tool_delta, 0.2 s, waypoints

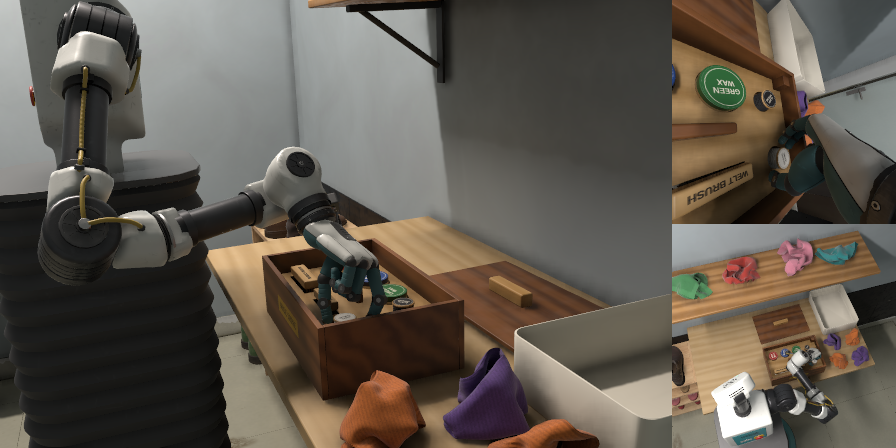R -7 386 871, -16 93 -31, 90 1 -43, 42, tips 15 18 124, 23 76 125, 7 76 125, -10 40 61, -22 40 55. Base. Camera 476, -2 27 96, 100 6 0

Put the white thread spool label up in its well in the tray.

R500506472499498500499t500500500i500500501m500500501r500501504l500499504 B500500500
